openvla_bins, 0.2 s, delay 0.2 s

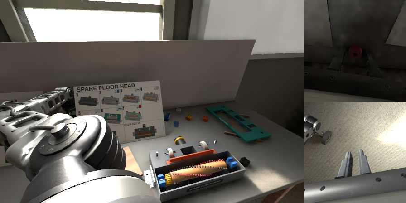R 427 460 -153, 0 88 48, 95 16 -29, 15. L -421 128 703, -2 79 62, -100 4 -8, 43. Base. Head 63 29. Camera 466, 0 -88 -48

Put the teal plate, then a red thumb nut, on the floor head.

128 128 128 128 128 128 34 128 128 128 128 129 128 1 128 128 128 128 128
